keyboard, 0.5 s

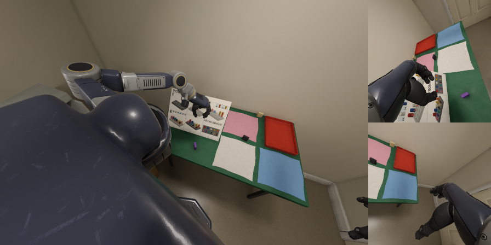R 486 428 2, 0 100 0, 79 0 62, 96, tips 15 -12 123, 21 106 124, 4 106 125, -13 107 122, -28 104 102. L 85 491 432, 0 100 0, -100 0 -4, 27, tips 15 -26 125, 24 -67 125, 7 -67 126, -10 -40 66, -21 -39 60. Base. Head 52 52. Camera 805, 0 79 62, 100 0 0

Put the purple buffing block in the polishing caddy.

B -30 -24 0.0
